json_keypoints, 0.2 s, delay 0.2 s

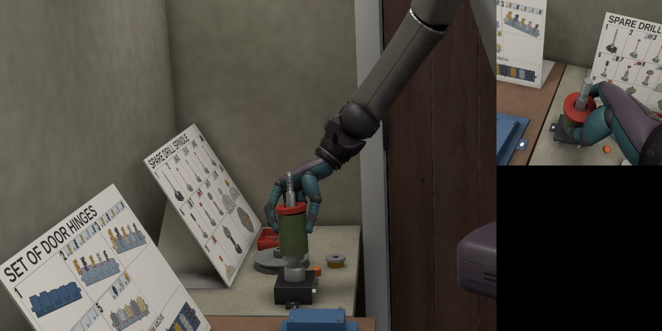R 495 183 138, -25 36 -90, 84 54 -2, 45, tips 15 17 124, 23 76 125, 7 77 126, -10 43 56, -22 42 51. Base. Camera -562 1080 559, 78 -59 -21, -61 -79 -7
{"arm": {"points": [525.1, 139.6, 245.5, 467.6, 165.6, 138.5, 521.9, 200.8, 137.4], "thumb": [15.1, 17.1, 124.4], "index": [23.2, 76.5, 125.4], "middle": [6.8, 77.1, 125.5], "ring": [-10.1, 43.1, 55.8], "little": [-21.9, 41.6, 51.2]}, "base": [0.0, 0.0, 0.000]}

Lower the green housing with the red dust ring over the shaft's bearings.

{"arm": {"points": [523.9, 138.5, 233.8, 472.6, 168.7, 126.6, 514.7, 195.9, 125.9], "thumb": [20.4, 64.1, 105.5], "index": [21.4, 52.2, 119.1], "middle": [5.2, 52.7, 116.9], "ring": [-10.4, 42.5, 55.9], "little": [-21.4, 41.2, 51.6]}, "base": [0.0, 0.1, 0.000]}
